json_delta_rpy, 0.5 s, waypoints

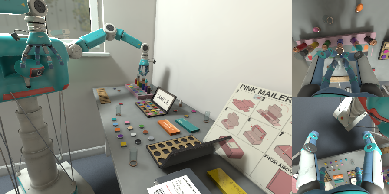R 288 26 306, 0 0 -100, 0 100 0, 126, tips 0 -73 123, 72 0 123, 0 72 123, -72 0 123. L 238 761 166, -4 1 -100, 99 17 -4, 19, tips 0 14 122, 19 0 122, 0 -18 123, -14 0 122. Base. Camera 1032 -212 402, -58 74 -33, 78 63 4

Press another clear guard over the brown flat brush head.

{"right": {"position": {"x": 0.0, "y": -0.2, "z": 0.1}}, "left": {"position": {"x": -0.4, "y": 0.3, "z": -6.4}, "grip": 0.04, "thumb": {"thumb_x": 0.0, "thumb_y": -22.0, "thumb_z": -14.0}, "index": {"index_x": -37.1, "index_y": -3.0, "index_z": -29.1}, "middle": {"middle_x": 2.0, "middle_y": 37.0, "middle_z": -29.0}, "ring": {"ring_x": 29.9, "ring_y": -4.0, "ring_z": -20.9}}, "base": {"forward": 0.1, "left": 0.0, "turn_left": 0.0}}
